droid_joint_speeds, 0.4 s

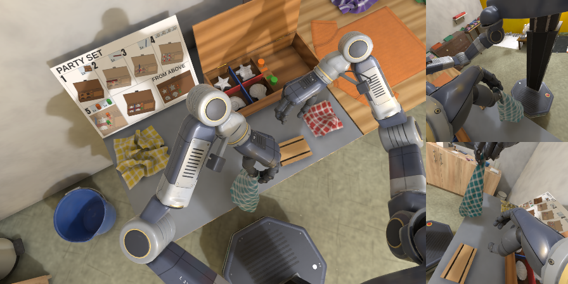R joints 41 74 -48 72 108 -104 -40, 483 -173 223, -23 21 -95, 17 97 18, 44, tips 14 18 124, 24 76 126, 6 76 126, -10 40 66, -21 39 60. L joints 15 98 -61 67 135 -113 -43, 368 29 322, -29 14 -95, 58 81 -6, 0, tips 16 -43 122, 24 -54 124, 6 -52 124, -10 -43 56, -22 -42 51. Torso joints 483. Base. Camera 303 173 946, 29 -14 -95, -47 -88 -1

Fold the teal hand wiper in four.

[0.00, 0.00, 0.00, 0.00, 0.00, 0.00, 0.00, 0.55, 0.000, 0.000, 0.000, 0.000, 0.000, 0.000, 0.000, 0.000, 0.000, 0.000, 0.000, 0.000, 0.000, 0.000, 0.000, -0.06, -0.13, -0.10, -0.21, 0.39, -0.06, -0.35, 1.00, 0.000, 0.000, 0.000, 0.000, 0.000, 0.000, 0.000, 0.000, 0.000, 0.000, 0.000, 0.000, 0.000, 0.000, 0.000, 0.000, 0.000, 0.000, 0.000]
